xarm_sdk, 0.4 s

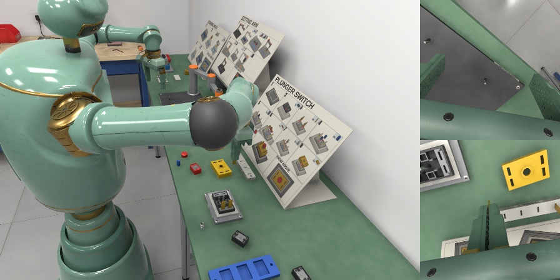R 475 -217 1016, 0 0 -100, 8 100 0, 1. L 358 401 1026, 1 0 -100, -38 93 -1, 110. Base. Camera 130 -827 1537, 32 77 -56, 93 -36 4
right.set_servo_cartesian([475.2, -216.5, 1016.4, 179.9, 0.3, 175.1])
right.set_gripper_position(10)
left.set_servo_cartesian([357.9, 400.9, 1026.5, -179.7, 0.5, -158.0])
left.set_gripper_position(850)
base.move(0.0, 0.0, 0.0)

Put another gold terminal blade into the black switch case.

right.set_servo_cartesian([423.8, -270.2, 1008.8, 180.1, -0.4, 175.2])
right.set_gripper_position(0)
left.set_servo_cartesian([357.9, 400.7, 1026.8, -179.7, 0.6, -157.9])
